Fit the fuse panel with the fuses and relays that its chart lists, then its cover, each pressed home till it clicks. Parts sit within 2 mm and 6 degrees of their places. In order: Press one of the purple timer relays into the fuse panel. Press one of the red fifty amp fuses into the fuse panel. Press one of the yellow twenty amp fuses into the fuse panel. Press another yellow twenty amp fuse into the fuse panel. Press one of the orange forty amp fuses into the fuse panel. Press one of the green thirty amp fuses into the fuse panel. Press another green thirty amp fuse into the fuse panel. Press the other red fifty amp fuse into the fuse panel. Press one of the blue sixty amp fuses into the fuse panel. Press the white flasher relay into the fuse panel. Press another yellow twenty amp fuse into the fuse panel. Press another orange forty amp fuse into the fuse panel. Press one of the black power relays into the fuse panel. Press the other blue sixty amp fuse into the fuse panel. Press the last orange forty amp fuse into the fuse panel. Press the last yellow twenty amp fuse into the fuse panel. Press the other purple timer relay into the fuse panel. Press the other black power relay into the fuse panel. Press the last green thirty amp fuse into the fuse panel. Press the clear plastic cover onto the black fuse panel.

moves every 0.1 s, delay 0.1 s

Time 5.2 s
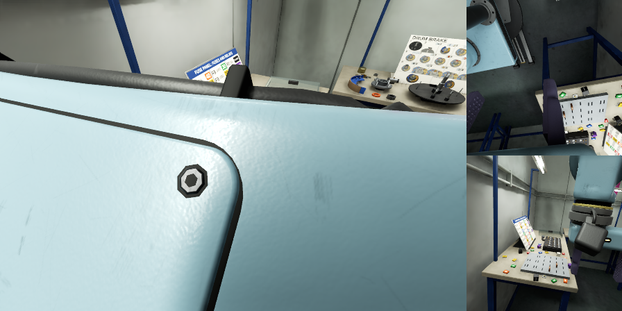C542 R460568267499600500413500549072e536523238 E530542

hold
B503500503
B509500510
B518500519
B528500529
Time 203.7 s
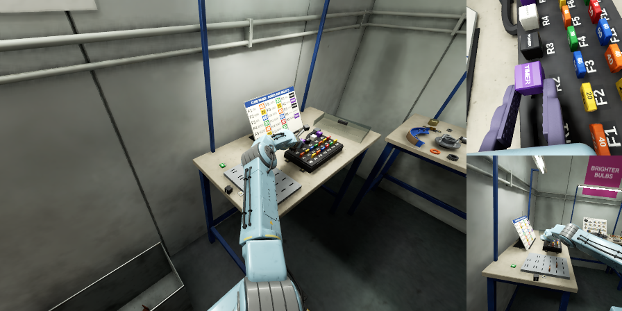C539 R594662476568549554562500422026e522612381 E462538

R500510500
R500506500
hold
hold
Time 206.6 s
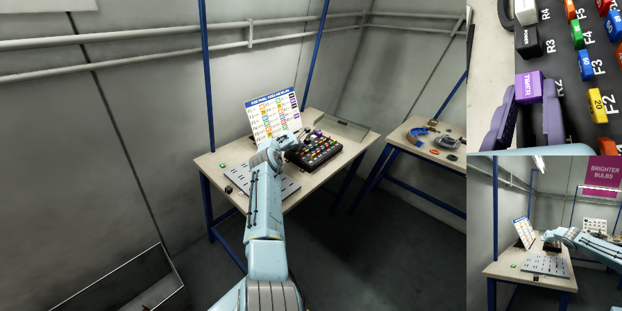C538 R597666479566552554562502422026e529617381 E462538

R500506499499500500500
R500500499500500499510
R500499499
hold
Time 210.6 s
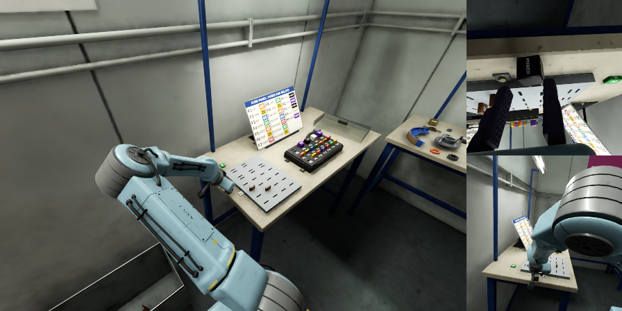C539 R490672407531587539422500562037e442579331 E462538

R503514504
R502510502
R500506501
R501503500
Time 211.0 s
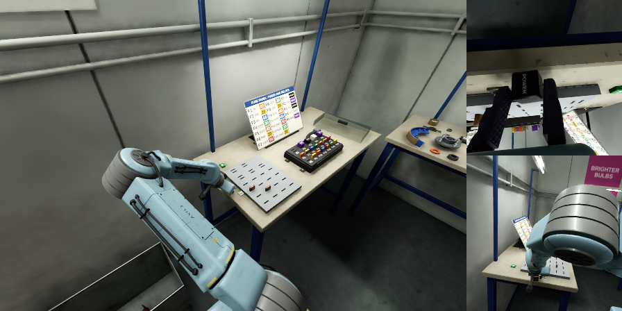C539 R491677409531587538422500563037e442584334 E462538

R501501500
hold
hold
R500500500500500500463
hold
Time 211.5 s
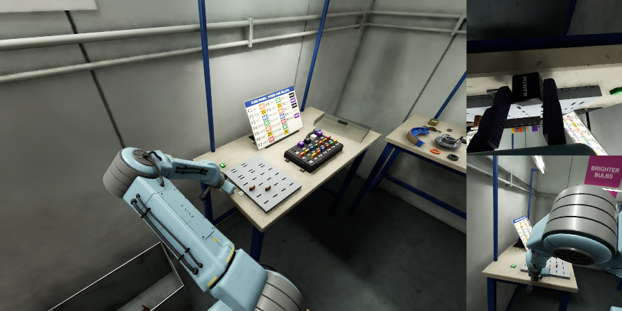C539 R491678409531587538422500563037e442584335 E462538

hold
hold
hold
hold
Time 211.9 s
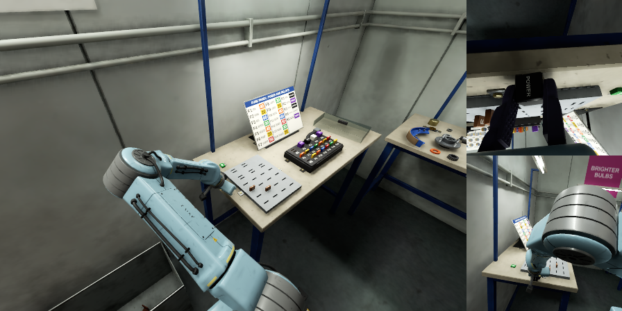C539 R491678409531587538422500563027e442584335 E462538

R500496500
R500490501
R506482504496497498500
R516476509488490494500
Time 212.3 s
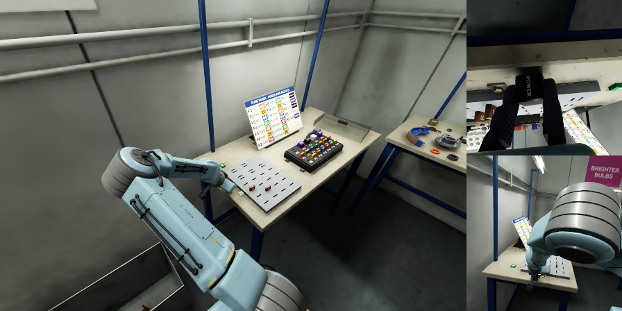C539 R491675409531587538422501563027e442583334 E462538

R527475514481483489500
R536480518476477484500
R540485521474473480500
R542487523474471479500e518516529
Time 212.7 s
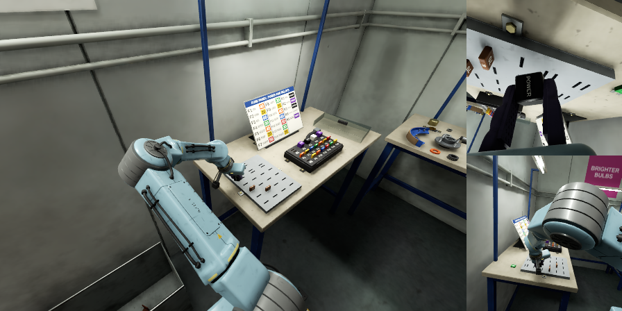C539 R504665416540589521411532533027e448581341 E462538

R544488524476471479500
R545490526479471480500
R548491530481470481500
R550491532484471482500
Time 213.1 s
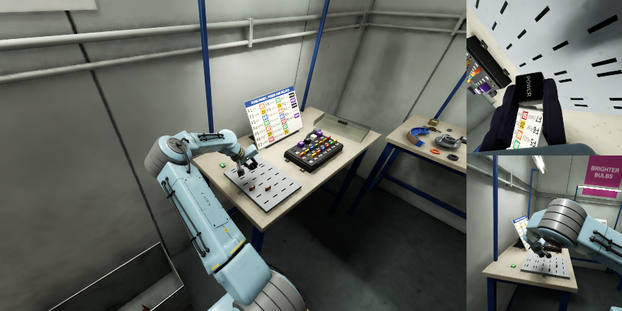C539 R523660427560579513424561477027e457588353 E462538

R551492534486471482500
R552493535487471482500
R552495535487472483500
R551496534485472482500
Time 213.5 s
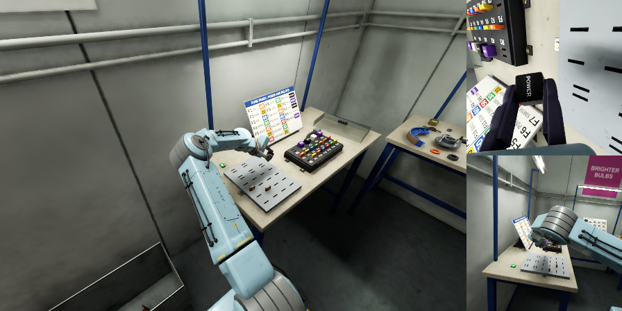C539 R546657442572565525462567437027e470592364 E462538

R549497533482472481500e534514520
R546498532479471481500e537512518
R542499529477471482500e540508516
R539501527476471482500
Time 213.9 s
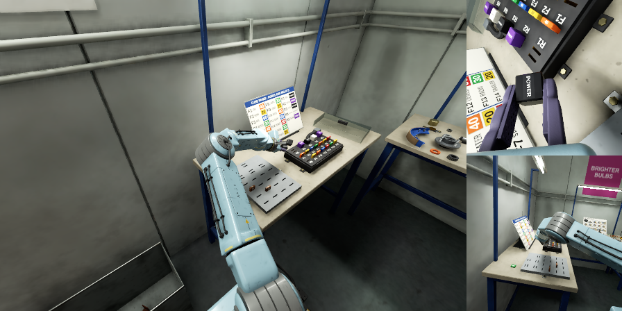C539 R568656457575554539512547413027e486597373 E462538

R535502525477471483500
R531503522479473484500
R523503517485479488500
R513505511491487493500
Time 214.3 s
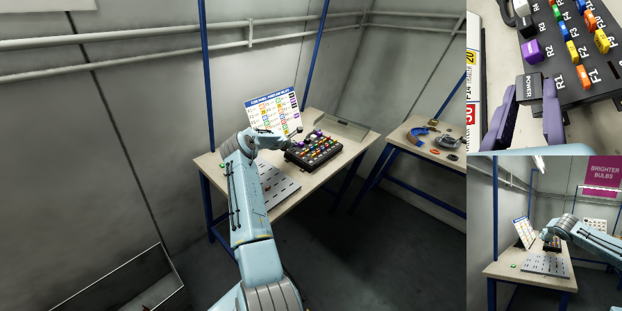C539 R583656467570550551555508417027e505599378 E462538

R506504505495494497500
R501502502498498499500
R500500500
hold
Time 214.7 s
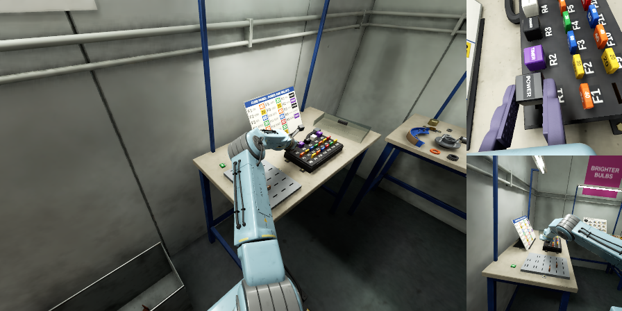C539 R585658469568550554562500422027e511600378 E462538

hold
R500505500500499500500
R500510500500498500500
R501512500
R500512500
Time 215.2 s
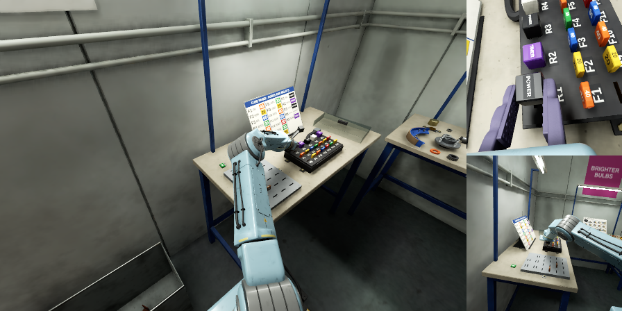C539 R585660469567550555563500422027e511602379 E462538

R500511500
R499512500
R499514501500500502500
R500518501498500503500
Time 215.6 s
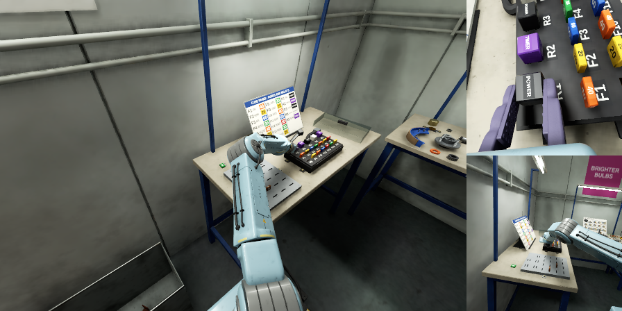C538 R585664469567550555563500423027e510606380 E462538

R500516501
hold
hold
hold
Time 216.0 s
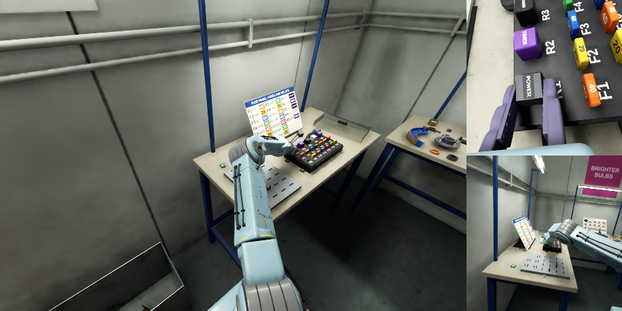C538 R586666469566551555563501422027e512606380 E462538

R499506500499500500500
R499500500500500499510
R499499500
hold
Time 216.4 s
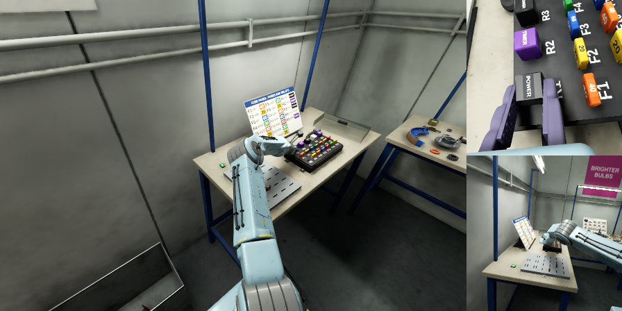C539 R585666469567550555563501422027e510607380 E462538

hold
R499498500
R497494498
R493488495
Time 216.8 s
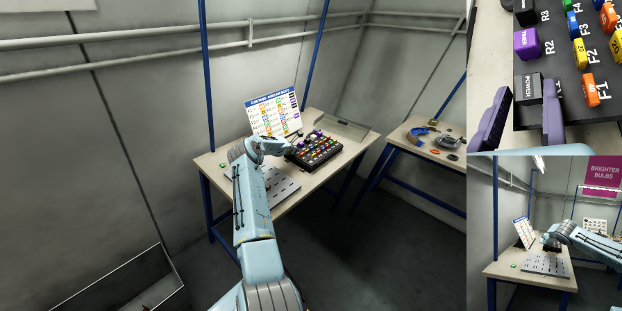C539 R585666469567550555563501422037e510606380 E462538

R487477490501500501500
R481471487502502505500
R475479490506509518500
R470492493509517531500
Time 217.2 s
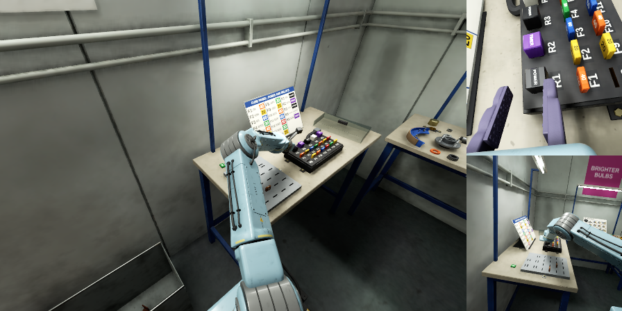C539 R580657465566551555562504422037e505596377 E462538

R468499495510521536500
R464500496509523537500
R461501495507524536500
R460502495505526534500
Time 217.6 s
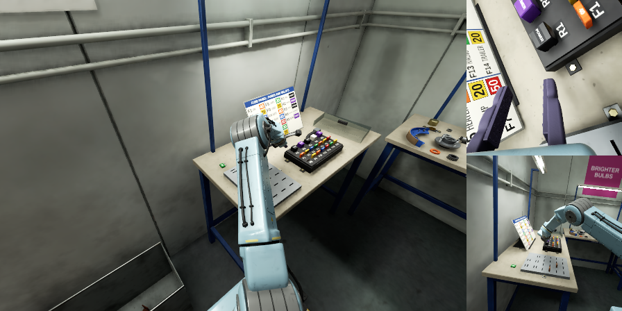C539 R566655462549574547526539412037e514580371 E462538

R457502495503529532500e499496498
R455503494500531528500
R451503493499532522500
R448504493498535516500
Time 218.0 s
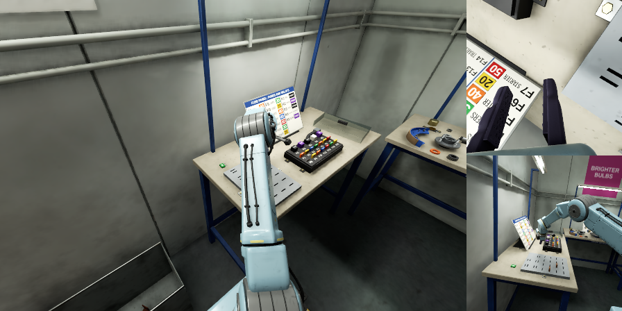C539 R547656460527590535467542416037e514578370 E462538

R447504493498536509500
R448505493500537503500
R451505494505537499500
R451506495509538498500
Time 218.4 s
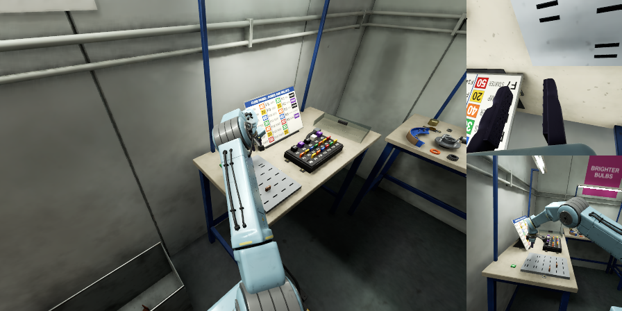C539 R524658456526594520422533447037e497583371 E462538

R455507496513538499500
R458507496516538500500
R460508497519538502500
R462509497521537505500
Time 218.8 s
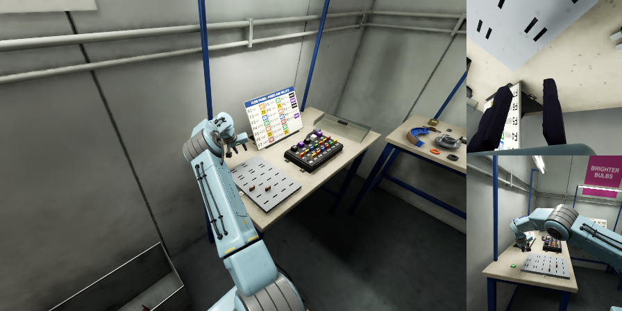C539 R504660454538591518407537506037e477592367 E462538

R465511498522536507500e467520487
R467513498522535509500e469522487
R470517498519530509500
R477518498516525508500
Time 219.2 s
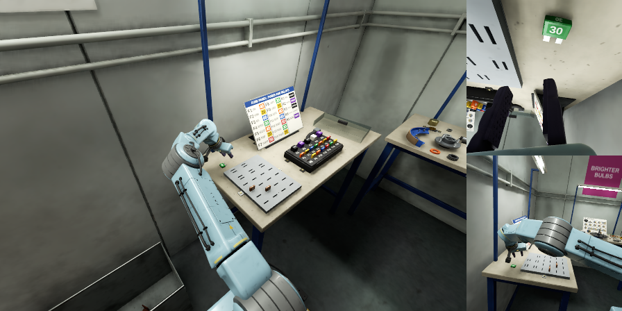C539 R488665453541588526424517563037e462601362 E462538

R487516499510516505500
R494511500504507502500
hold
R500501500
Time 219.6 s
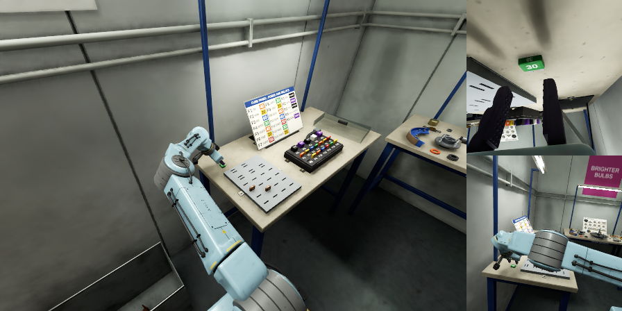C539 R481671453541587529442500582037e456608359 E462538

hold
hold
R501507503500501500500
R502513505
R503516505
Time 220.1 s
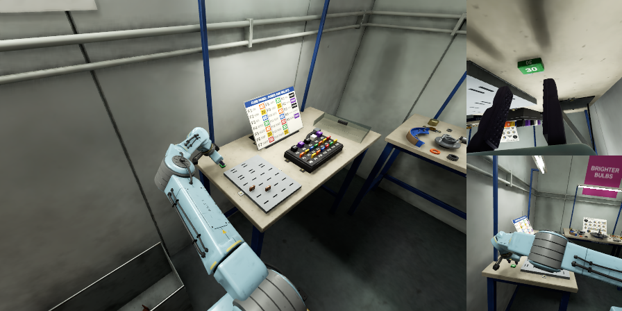C538 R481673453541587529443499582037e457609360 E462538

R503513503500501500500
R503510501
R502506501
hold
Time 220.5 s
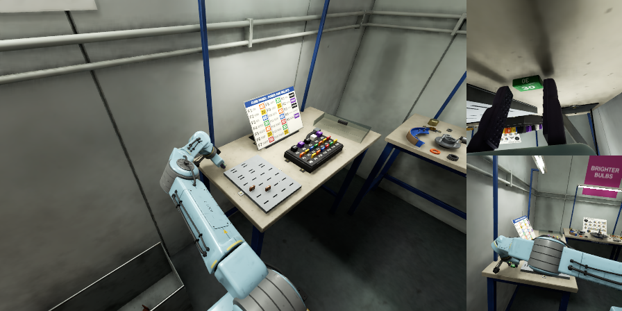C539 R482679455541587528444500583037e459614362 E462538

R500501500
hold
hold
R500500500500499500463
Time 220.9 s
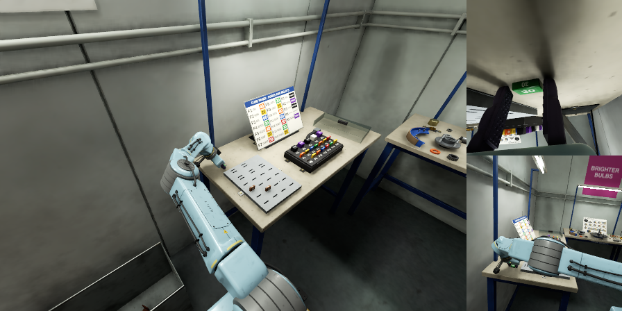C539 R482679455541587528444500583037e459614362 E462538

hold
hold
hold
hold
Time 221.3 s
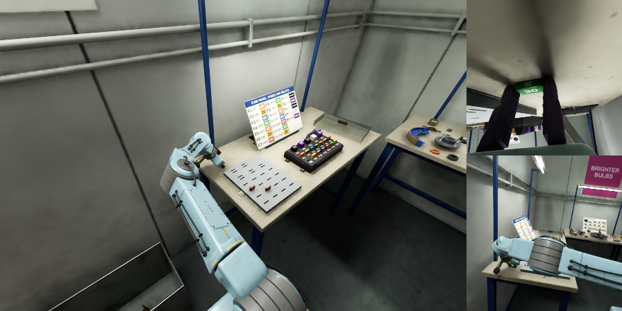C539 R482679455541587529443500582028e459614362 E462538

hold
R500499500
R500493500
R502487500500502501500
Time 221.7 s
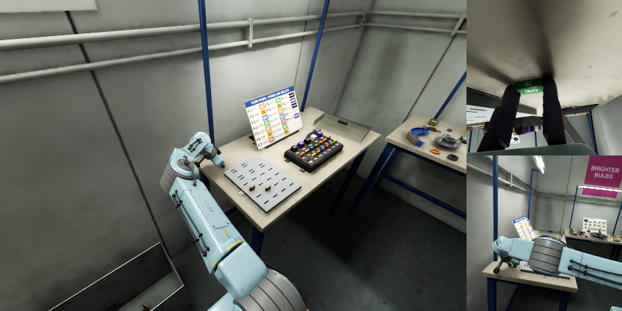C539 R482679455541587529443500582028e459614362 E462538

R511480499501506508500
R524476499502510515500
R538476498502514521500
R548481498502517526500
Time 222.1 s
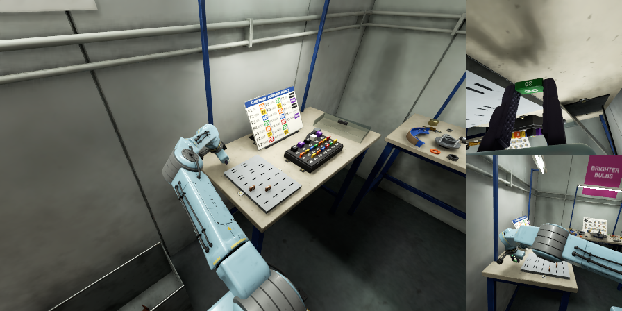C538 R490670454530592526454490588028e462604363 E462538

R553485498501517526500
R555487497501516525500e553472514
R556490498501515522500
R558491498501514520500
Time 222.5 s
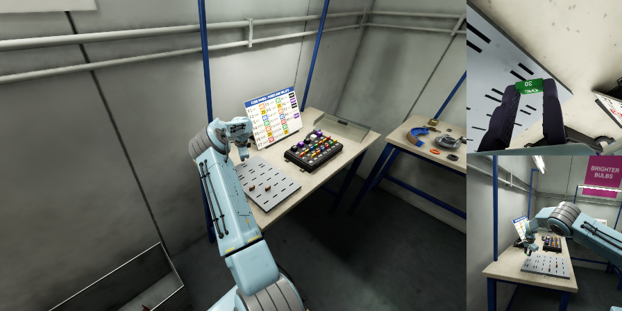C539 R513664453500597525485476596028e483589369 E462538

R560492498501513518500
R561493498501513516500
R561494499501514516500
R561495499502514516500
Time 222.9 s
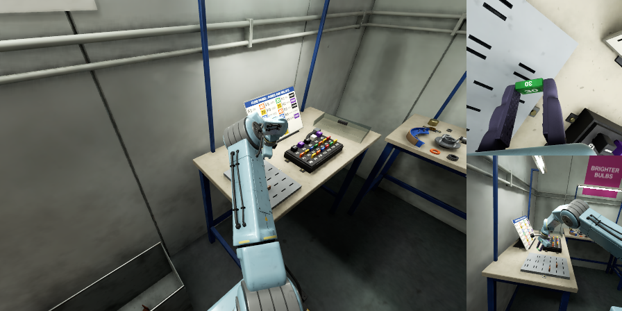C539 R540660453480594528512474596028e508584373 E462538

R561496499503514517500
R560496499503515519500
R559497499504517522500
R557497500505518524500
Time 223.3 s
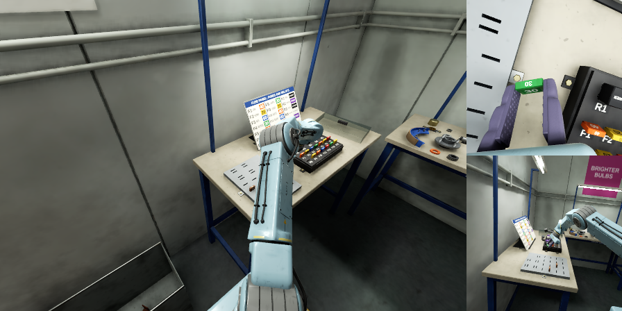C539 R566658452462584538540478589028e534588373 E462538

R556498500506519526500
R553499500507518526500
R545500501507517523500
R537501501506514518500
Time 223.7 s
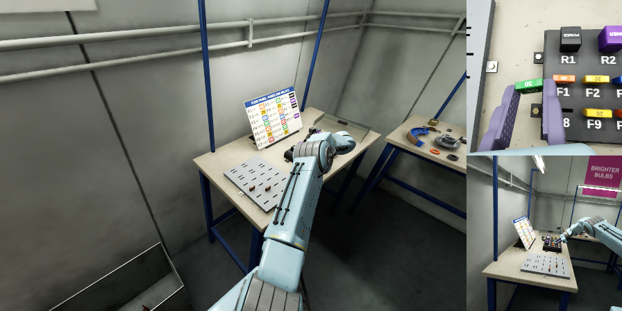C539 R590658452447562558569492572028e561599368 E462538

R523502501504509512500
R512503500503505506500
R504502500
R501501500500501501500
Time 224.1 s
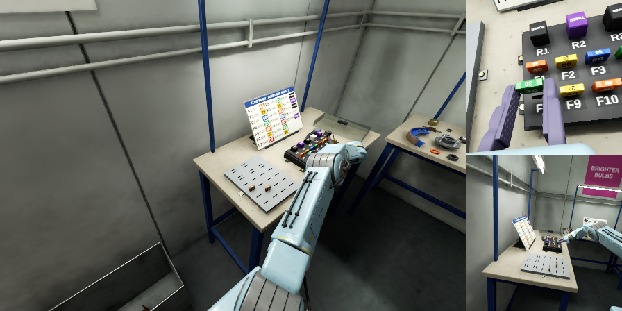C539 R599658453446550568578500563028e572608364 E462538

hold
hold
R500505500500500499500
R500511500500500498500
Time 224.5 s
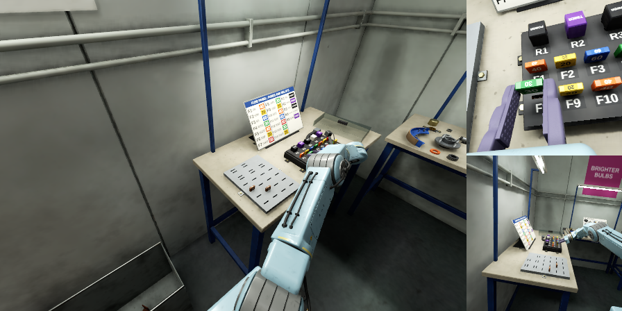C539 R599659453446550568578500562028e572608364 E462538

R500514500
R500512500e498510503
R500512500
R499511501499500500500
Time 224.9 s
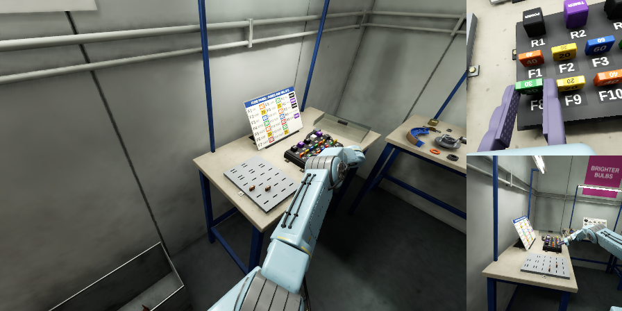C539 R600664453447551568578499562028e571611365 E462538

R500512501
R499514501498500498500
R499512501
hold
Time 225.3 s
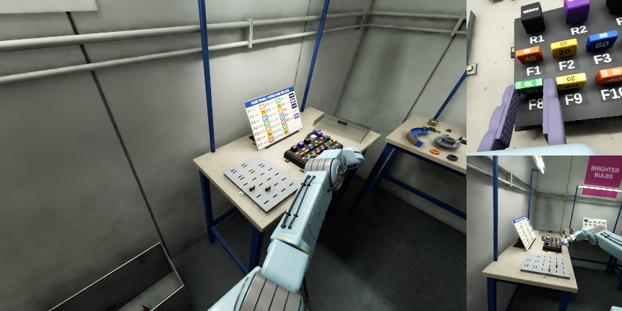C538 R600666453447551567578499563028e572614366 E462538

hold
R499513501497500498500
R499515501
hold
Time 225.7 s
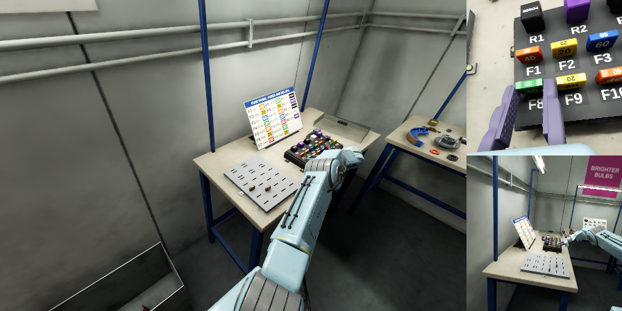C538 R600666453446552567578500563028e572614366 E462538

hold
R499505501499500499500
R499500500501500500510
R499499500
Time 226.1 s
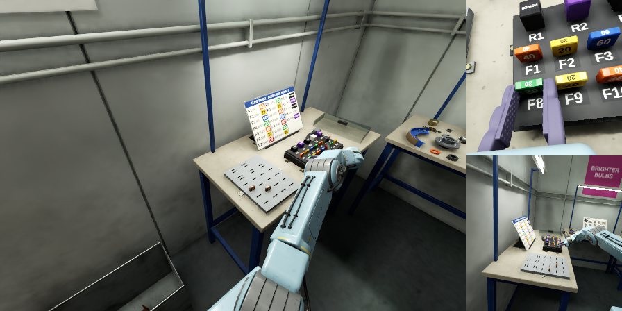C538 R600667453446552567578500563028e572614365 E462538

hold
R499499501500500500500
hold
hold
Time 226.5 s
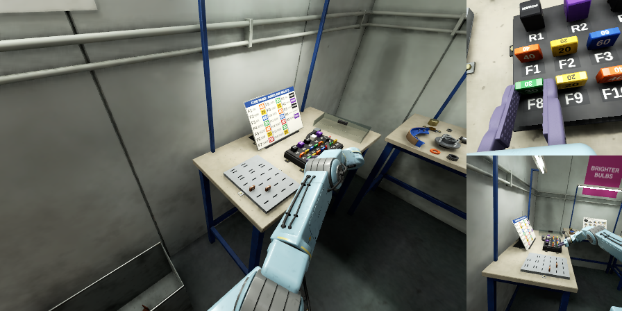C539 R600667453446551567578499563028e572613365 E462538

hold
hold
R500498500
R502494498
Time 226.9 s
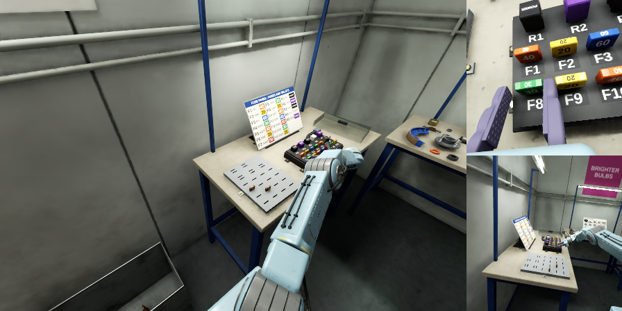C539 R600667453447551567578499562038e572613365 E462538

R505489495
R508482491
R509477489500500500528
R506470492
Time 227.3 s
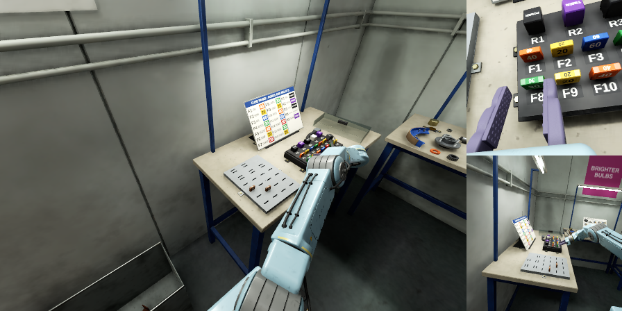C539 R602661450446551567578499562038e572610364 E462538

R502470497
R500481500
hold
R500500500
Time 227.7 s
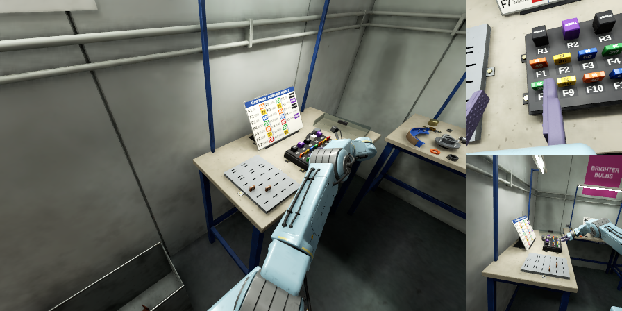C539 R603650449446551567578499562066e572602363 E462538

hold
hold
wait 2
R497500501 B500499499
R494500501 B500498497
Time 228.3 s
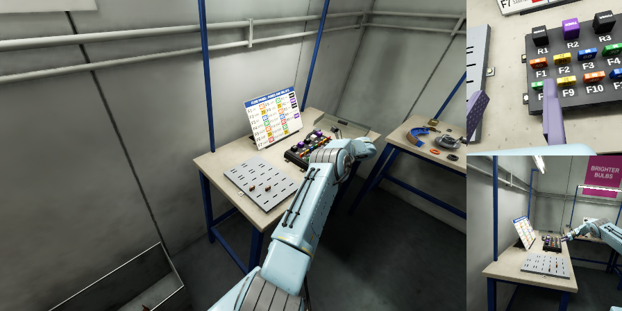C539 R603651449446551567578499562066e572602363 E462538

R491500501500499500500 B500497495
R489500501500498500500 B500496493
R486500502500498500500 B500495491
R482500501500498500500 B500493490
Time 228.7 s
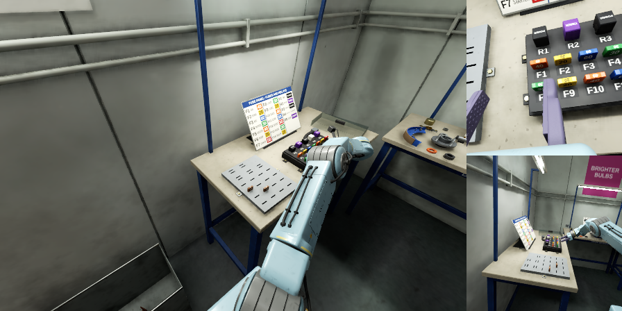C539 R599650449445551567577499564066e570600364 E462538

R478500501500498500500 B500492488
R477500501499497500500 B500492486
R474500501499496500500 B500491484
R471499500500496500500 B501490483
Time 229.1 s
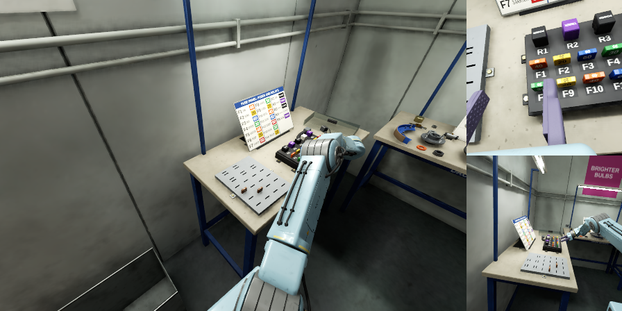C539 R590651450443551565575500566066e564595365 E462538

R468500500500497500500 B501488482
R467501500500496500500 B501488480
R466500498500496500500e478488505 B501487479
R463500498500496500500 B501487478
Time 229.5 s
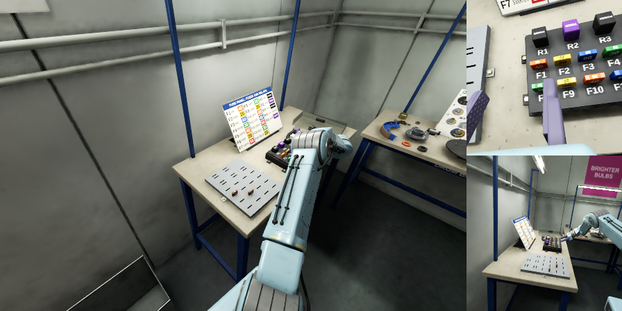C538 R577650450440551561571499570066e556589367 E462538

R463499496500495500500 B502486478
R463500495500495500500 B502486477
R462500495500495500500 B502485477
R461499494500495500500 B503485477
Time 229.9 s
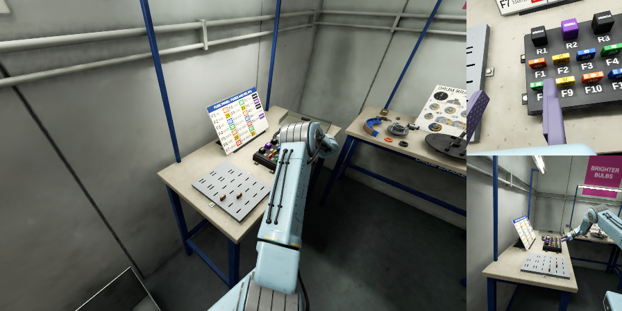C539 R560651448436551557566499575066e546582368 E462538

R462501493499495500500 B503485476
R463500492499495500500 B503486476
R464499491500496500500 B504486477
R462500491500496500500 B503486477
